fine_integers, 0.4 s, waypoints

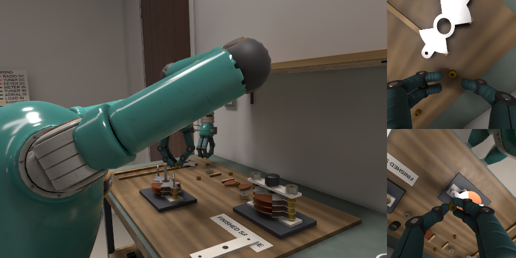R 361 -41 143, -1 3 -100, -68 73 3, 5, tips 0 -12 145, 12 10 146, -12 10 147. L 645 260 47, -7 -5 -100, 81 58 -8, 31, tips 0 25 130, 12 -24 130, -12 -23 130. Base. Camera 40 -736 346, 47 87 -15, 87 -48 -4
36075,-4128,14312,11559,-29179,-441,451,0,-1196,14505,1151,970,14640,-1151,959,14661,64526,25988,4732,-14218,-27542,1107,3141,0,2491,12980,1151,-2384,13049,-1152,-2336,13035,0,0,0

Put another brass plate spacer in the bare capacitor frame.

35357,-4139,13583,11944,-28947,-495,0,0,-456,14221,1151,490,14468,-1151,417,14415,64566,26076,4769,-14350,-27509,1017,3151,0,2510,12989,1152,-2396,13041,-1152,-2331,13020,-80,24,0
